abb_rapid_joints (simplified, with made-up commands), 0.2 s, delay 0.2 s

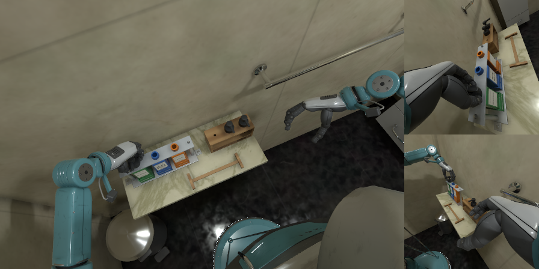R joints 50 83 -72 117 126 -36 -16, 344 -235 191, -34 55 -77, 85 52 0, 66, tips 15 6 124, 21 87 125, 4 88 125. L joints 39 43 -30 92 71 -72 -35, 505 253 148, 2 2 -100, -54 84 1, 27, tips 16 -26 124, 21 -66 125, 4 -68 125. Torso joints 375. Base. Camera 192 111 859, 39 -11 -92, -44 -90 -7
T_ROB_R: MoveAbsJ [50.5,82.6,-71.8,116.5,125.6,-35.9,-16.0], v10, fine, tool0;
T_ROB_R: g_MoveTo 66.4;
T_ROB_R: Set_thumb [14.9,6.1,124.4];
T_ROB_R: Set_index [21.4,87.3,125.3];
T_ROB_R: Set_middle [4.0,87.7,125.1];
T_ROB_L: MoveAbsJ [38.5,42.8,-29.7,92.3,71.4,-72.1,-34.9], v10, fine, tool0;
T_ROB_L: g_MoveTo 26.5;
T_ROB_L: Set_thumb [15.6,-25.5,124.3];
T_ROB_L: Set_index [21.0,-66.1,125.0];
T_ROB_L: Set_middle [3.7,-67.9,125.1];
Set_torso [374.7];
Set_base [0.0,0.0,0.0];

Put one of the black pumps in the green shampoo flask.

T_ROB_R: g_MoveTo 66.5;
T_ROB_R: Set_thumb [14.9,5.9,124.3];
T_ROB_R: Set_index [21.3,87.1,125.2];
T_ROB_R: Set_middle [4.0,87.9,125.1];
T_ROB_L: MoveAbsJ [54.1,34.8,-37.6,66.2,86.6,-93.9,-84.6], v600, fine, tool0;
T_ROB_L: g_MoveTo 11.2;
T_ROB_L: Set_thumb [15.8,-40.6,120.4];
T_ROB_L: Set_index [21.0,-58.2,123.1];
T_ROB_L: Set_middle [4.7,-61.9,123.0];
Set_base [0.2,0.2,0.0];
